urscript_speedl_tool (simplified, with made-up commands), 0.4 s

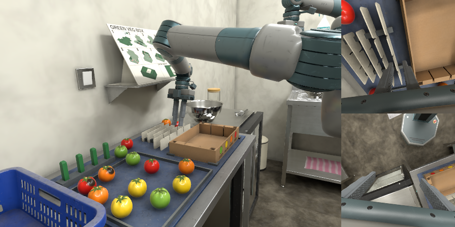R 550 26 1046, 0 100 0, -89 0 -45, 128. L 19 304 1007, -16 96 -23, 79 -1 -61, 26. Base. Camera 405, -1 24 97, 100 5 0

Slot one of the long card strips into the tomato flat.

right: speedl(in_tool([0.001, 0.000, 0.000, 0.00, 0.00, 0.00]), a=5)
right: rq_move(0)
left: speedl(in_tool([0.014, -0.012, 0.015, -0.03, -0.02, -0.10]), a=5)
left: rq_move(203)
set_base([0.000, 0.000, 0.000])
